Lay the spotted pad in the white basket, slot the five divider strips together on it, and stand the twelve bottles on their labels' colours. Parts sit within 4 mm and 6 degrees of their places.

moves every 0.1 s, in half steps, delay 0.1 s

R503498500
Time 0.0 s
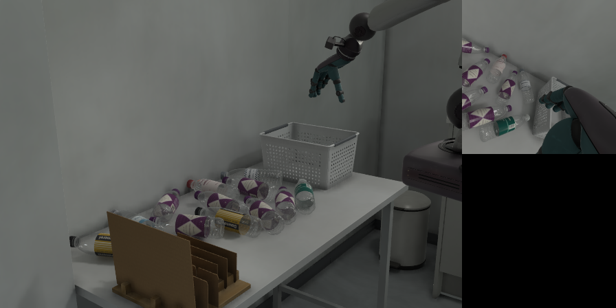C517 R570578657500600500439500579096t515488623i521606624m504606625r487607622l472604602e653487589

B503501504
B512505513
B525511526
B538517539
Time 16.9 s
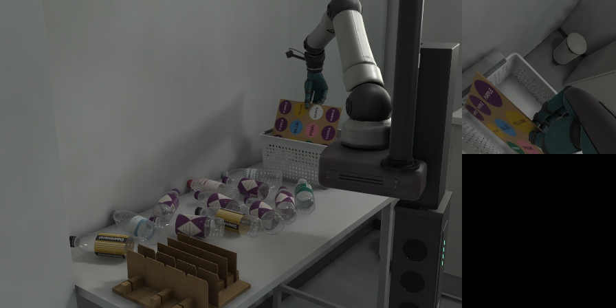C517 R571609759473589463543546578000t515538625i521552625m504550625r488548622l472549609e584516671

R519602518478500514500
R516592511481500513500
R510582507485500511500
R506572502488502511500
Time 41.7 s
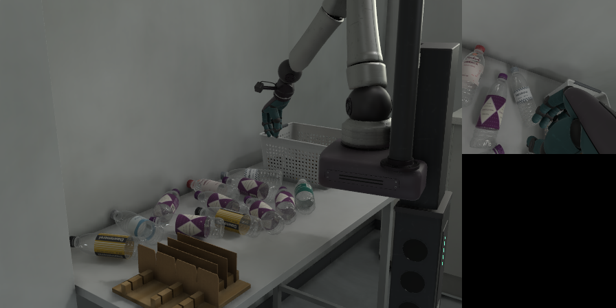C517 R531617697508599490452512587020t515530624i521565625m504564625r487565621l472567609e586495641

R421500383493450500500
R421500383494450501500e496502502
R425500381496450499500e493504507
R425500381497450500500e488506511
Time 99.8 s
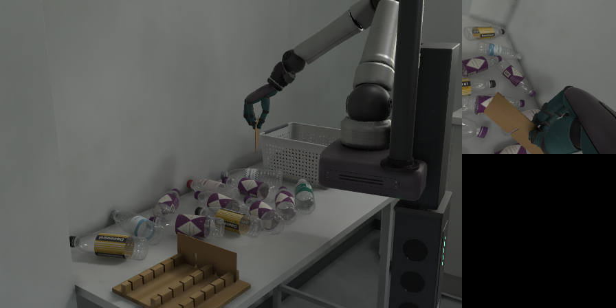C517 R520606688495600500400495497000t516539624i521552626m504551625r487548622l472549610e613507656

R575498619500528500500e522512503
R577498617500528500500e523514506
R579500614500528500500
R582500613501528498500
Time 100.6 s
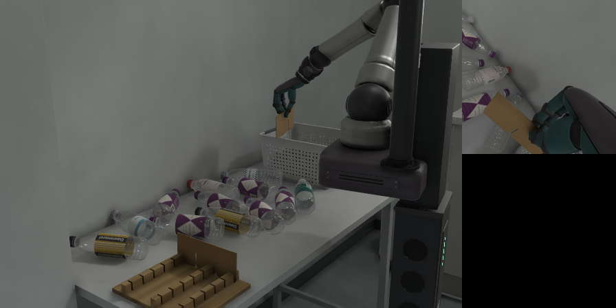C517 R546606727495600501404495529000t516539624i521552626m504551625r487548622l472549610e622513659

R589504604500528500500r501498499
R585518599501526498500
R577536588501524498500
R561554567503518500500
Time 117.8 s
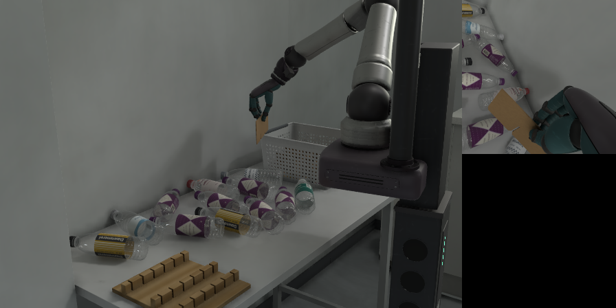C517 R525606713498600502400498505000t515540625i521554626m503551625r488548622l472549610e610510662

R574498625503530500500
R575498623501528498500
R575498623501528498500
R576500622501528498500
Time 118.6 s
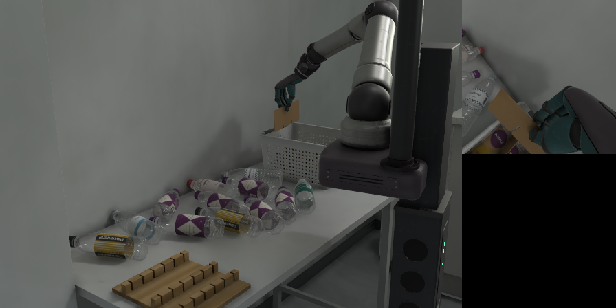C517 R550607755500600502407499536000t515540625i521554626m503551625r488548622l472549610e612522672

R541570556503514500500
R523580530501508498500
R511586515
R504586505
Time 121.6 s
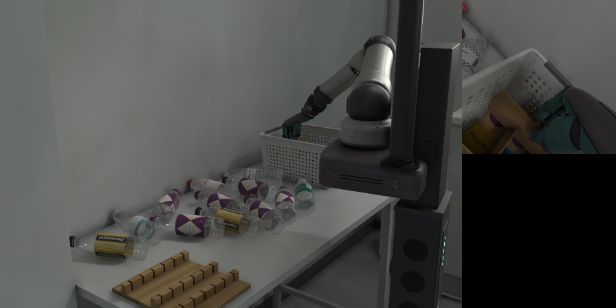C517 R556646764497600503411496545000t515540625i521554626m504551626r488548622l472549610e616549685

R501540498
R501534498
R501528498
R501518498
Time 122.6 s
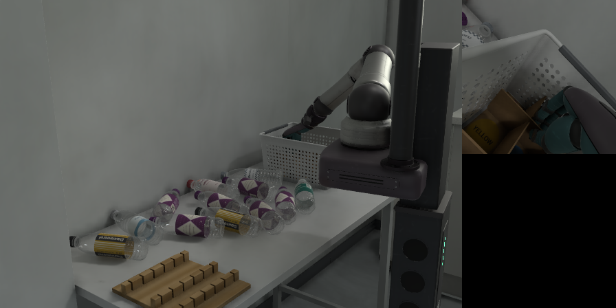C517 R556656764497600503411496545000t515540625i521554626m504551626r488548622l472549610e616555687

Rt500496500i500505500m500505500r500505500l500505500
Rt500492499i500510499m500510500r500512500l500511500
Ri500509500m500510500r500509500l500513500
Rt500495500i500504500r500508499
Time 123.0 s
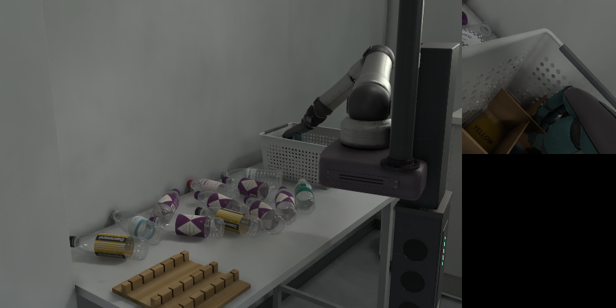C517 R556656764497600503411496545011t515534624i521561625m504558626r488555622l472557609e616556687

Rr500506500l500506500
Ri500498500
Rt500501500
R500486497t499500500i499500500r500502500l500501500
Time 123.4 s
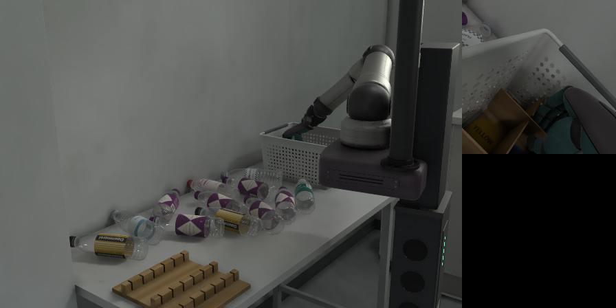C517 R556656764497600503411496545017t515531625i521563626m504563626r488563622l472565609e616556687

R500466497i500501500r500501500
R501444498t500499500
R502424497
R502406497
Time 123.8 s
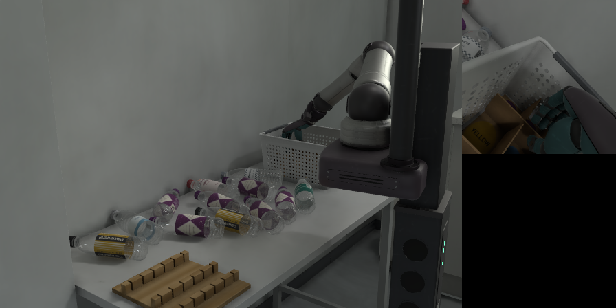C517 R556650764497600503411496545018t515530625i521563626m504563626r488564622l472566610e616553687

R501388496
R500374497
R500366497
R501374498
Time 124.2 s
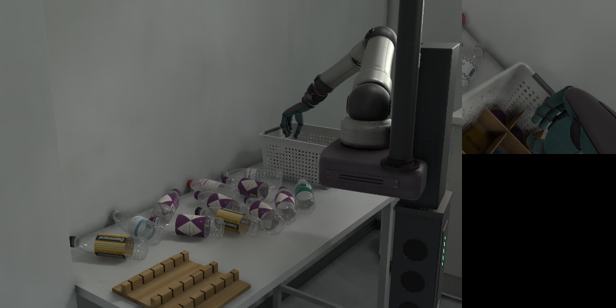C517 R556632764497600504411496545018t515530625i521563626m504563626r488564622l472566610e615541683

R501392498
R501424498
R501456498
hold
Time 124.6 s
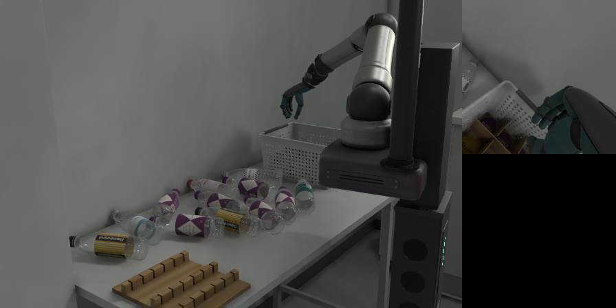C517 R556615764497600504411496545018t515530625i521563626m504563626r488564622l472566610e614531678

hold
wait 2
Rt500499500i500502500m500500499
Rt500490502i499512503m500492492r500496497l501499499
Rt500475502i497527502m501481476r501482484l504488494
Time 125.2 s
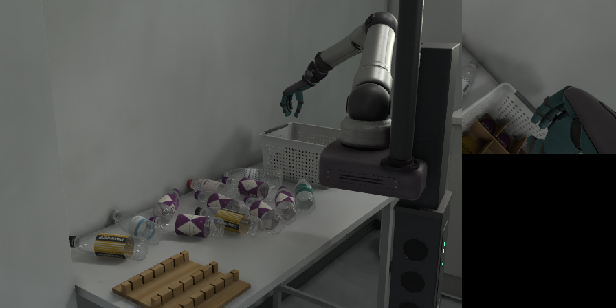C517 R556614764497600503411496545019t515529625i521565626m504562625r488564622l472566609e614530677

Rt500465500i495534499m502481460r502474463l508474477
Rt500468496i495529495m502490460r503482453l506476463
Rt500480496m501498477l503487460
Rm500500492l500499476
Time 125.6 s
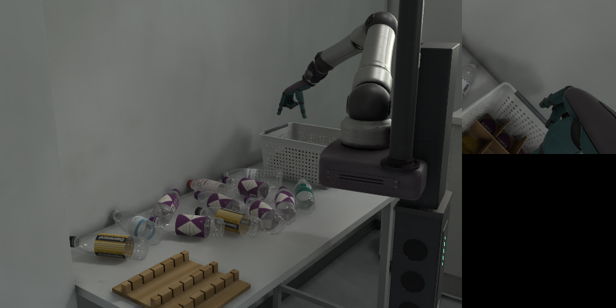C517 R556614764497600503411496545064t515492624i516601625m506542581r490538577l479539579e614530677

Rm500501496l500501488
Rr500501496
Rl500500497
R494486491503496500500t500511501i499489500
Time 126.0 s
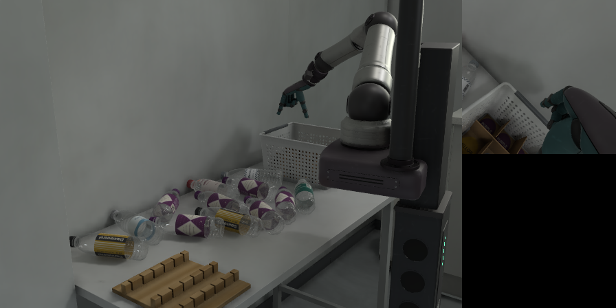C517 R556614764497600503411496545070t515488623i515601625m506544575r491539568l479539561e614530677

R481466482507490500500
R459458464512482501500t500515501i500490500
R437468444518472503500t500512500i500491499
R419484431521466505500t500513500i500489500
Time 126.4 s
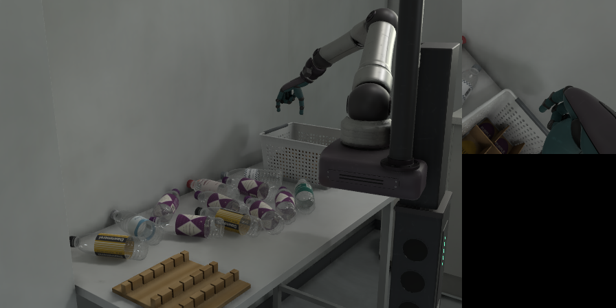C517 R552610761496600507408494540050t515502624i515590625m506544575r491540566l479539560e614527675

R412496424524460504500t500513500i500488500
R410498422524460504500t500503500i500498500
R410500422524460504500t500507500i501494500m500500498r500501498l500500498
R410504422524460504500t500502500i500498500m500500499r500501500l500499500
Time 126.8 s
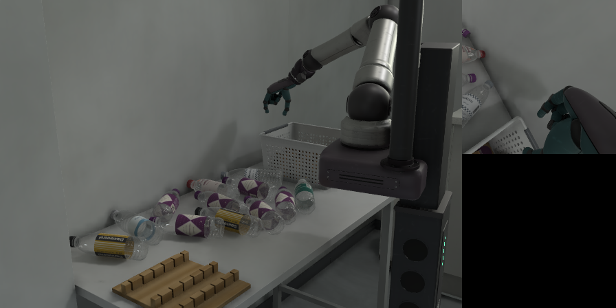C517 R537609750491598519402488517034t515513624i515579625m506544575r491540566l479539560e616525673

R412510424524460504500t500503500l500500501
R414520428524458504500t500501500i500497500m500500501l500500501
R416528429524458504500t501506499i501493499m500500499r499500498l500501499
R419538431525460506500t500501500i500501500m500500501r499500500l501500500
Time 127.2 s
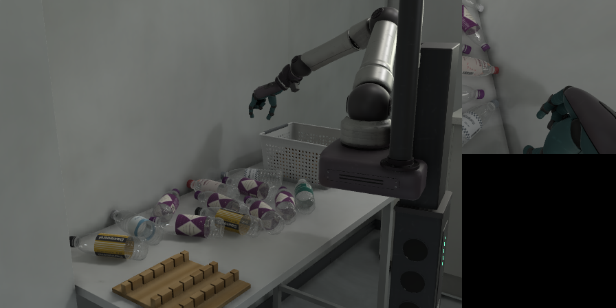C517 R523611738484594529401485492028t515516624i515575625m506544574r491541566l479539560e616527674

R421546432525460506500i500503500l501500500
R425552433525460506500m500500501l500500501
R424558434524460504500
R426562436524460504500
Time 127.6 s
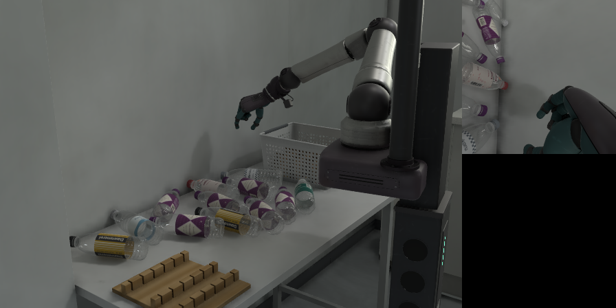C517 R509619728473589538406485468028t515517624i515576625m506544574r490541566l479539560e616535679

R426564436524460504500
R427564437524460504500
R427564437525460503500
R426566438525460503500
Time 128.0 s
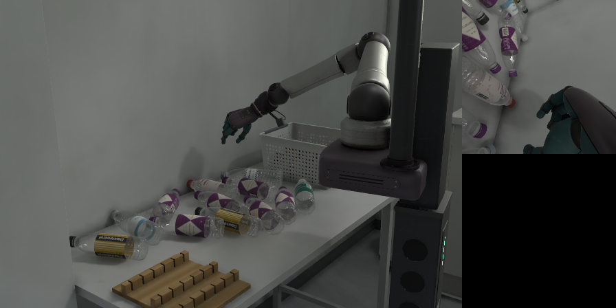C517 R496629718462583542417490445028t515517624i515577625m506544574r490541566l478539560e611546686

R425570440527458504500
R425578450524462504500
R425592467519468504500
R433594487513478502500
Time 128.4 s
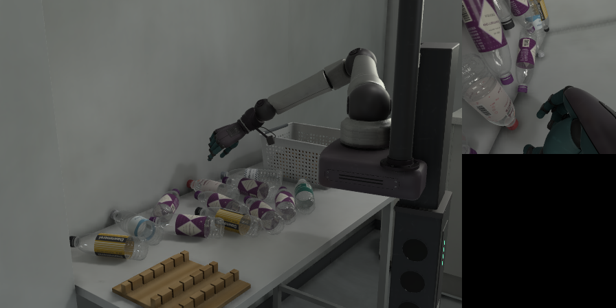C517 R483641709451576543432497427028t515517624i515577625m506544574r490541566l478539560e603559691

R446588504
R464564509
R483536507502498501500
hold
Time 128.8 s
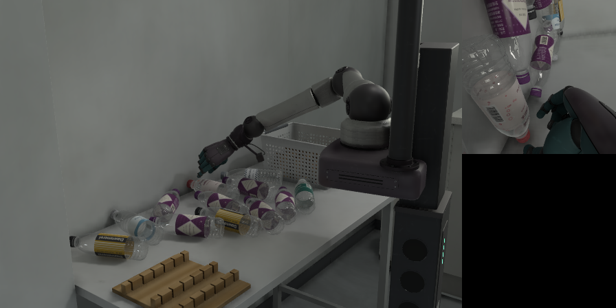C517 R474655709447574543437500422028t515517624i515577625m506544574r490541566l478539560e593574694

hold
hold
R486512500t500502500i500499500
R472526502t500501500
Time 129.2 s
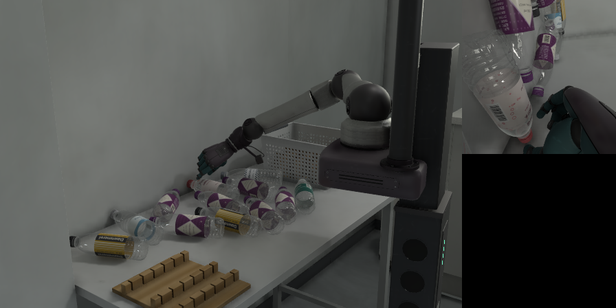C517 R473656710447573543438500422028t515517624i515577625m506544574r490541566l478539560e593576694

R462538505t500506499i500495499m500500499r500500499l501500499
R463538511500502500500t500502500i500497500m499500500r501500500
R468536514t500504500i500497500m500500499r500500499
R474532516t500499500i500501500m500500501r500499500
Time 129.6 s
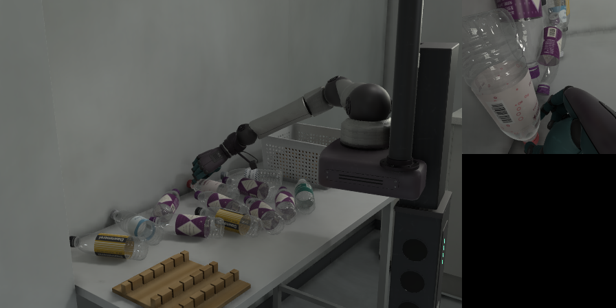C517 R467662711447573543437500422022t515521624i515573625m506543574r490541566l479539559e587581693

R483522510t500499500i499500500
Rm500500501l500500501
R497502500
Rt500504500i500496500
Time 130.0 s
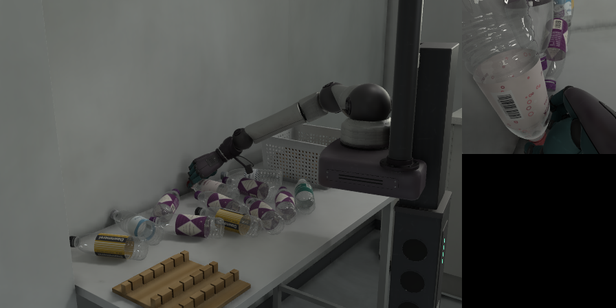C517 R464666713447573543437500422023t515520624i515574625m506543574r490540566l479539559e583586693

Rt500505500
Ri500495500r500501500
Rt500504500i500496500
Rt500503500i500496500
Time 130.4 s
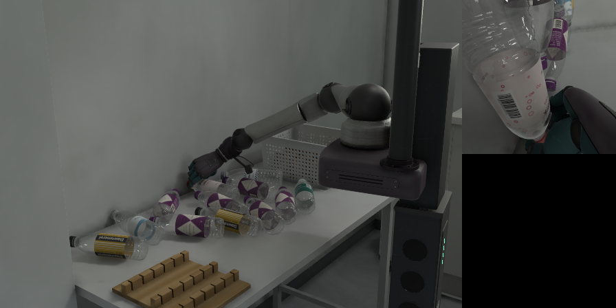C517 R464666713447573543437500422017t515525624i515570625m506543574r490540566l479539560e583586693

Rt500503500i500495500
Rt500504500i500495500
Rt500504500i500495500
Rt500501500i500498500
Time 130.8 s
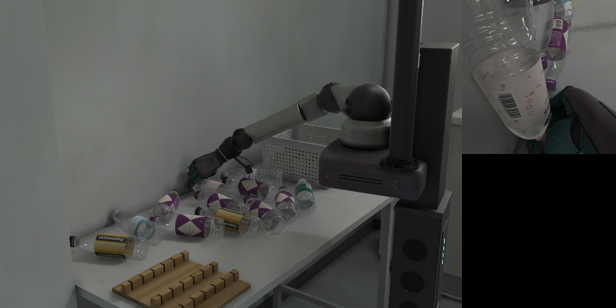C517 R464666713447573543437500422012t515528624i515566626m506543574r490540566l479539560e583586693

Rt500505498i501494498m500500498r500500498l500500498
Rt501509497i502490497m500500497r500500497
Rt501510497m500500497l501500497
Rt501511498i501491498m500500497r500500497
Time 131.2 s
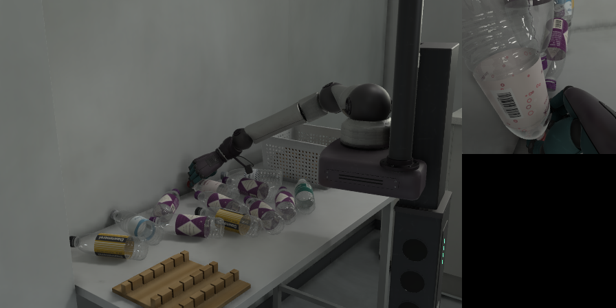C517 R464666713447573543437500422010t515529624i516564625m506543572r490540564l479539558e583586693

Rm500500497r500500497l501501497
Ri501490497m500500497
Rt501510497m500500497r500500497l500500498
Ri502489497m500500497l500500498
Rt501511497m500500497r500501497l500500498
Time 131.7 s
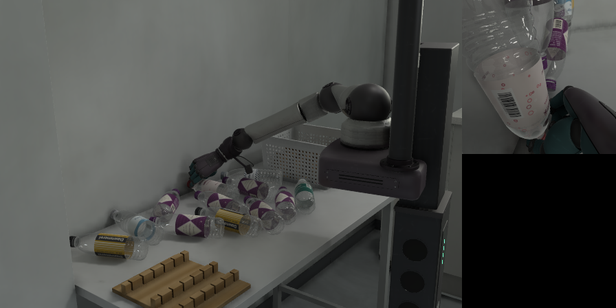C517 R464666713447573543437500422010t515529624i515564625m506544568r490540561l479540555e583586693

Rm500500497l500501498
R506482495498500499500t501508498i501492498m500500497r500501498l500501498
R514454488496500495500t500506499i500494499m500501498r500501499
R524420480492500490500t500504499i500495499m500501500
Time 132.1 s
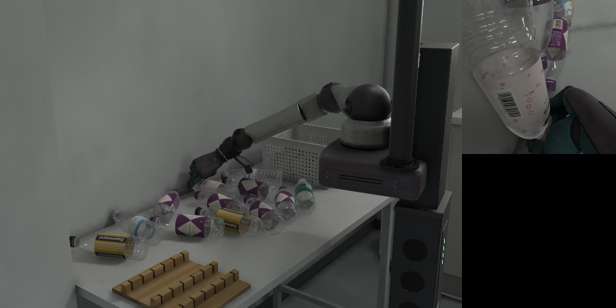C517 R464666713447573543437500422010t515529624i516564625m506544565r490541558l478541552e583586693

R533396474489500485500t500503499i500496499m500500502r500501501l500500501
R540390467483500479500t500503499i500497499m500500503r500500502l501499502
R545394463476500471500t500502500m500499504r500499503l501499503
R548402460471500465500i500498499m500500504r500499503l501499503
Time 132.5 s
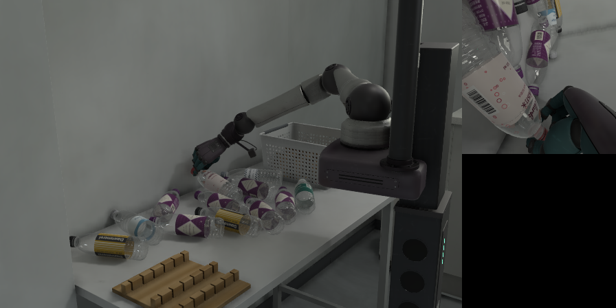C517 R469651709453579538437500422011t515528624i515565626m506544565r490542558l478541553e585568693

R546406462469500461500t500502500r500499503
R542402464469500461500m500500503l500500502
R537394468469500461500i500498500r499500502
R532384471470500462500t500502499
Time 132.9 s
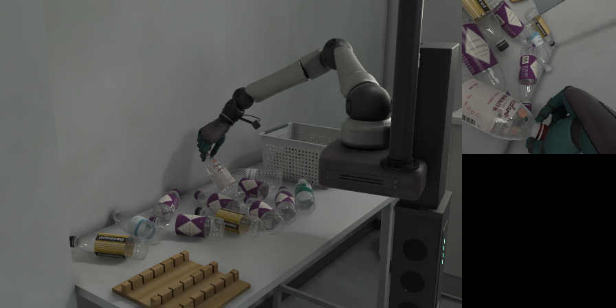C517 R478636702470592524437500422011t515528625i515565625m507544569r491541562l479540556e583548689

R530378475469500464500m500500501l500500501
R526382477473500466500t500501500r500500501
R523394482476500471500m500500501
R516420484483498479500
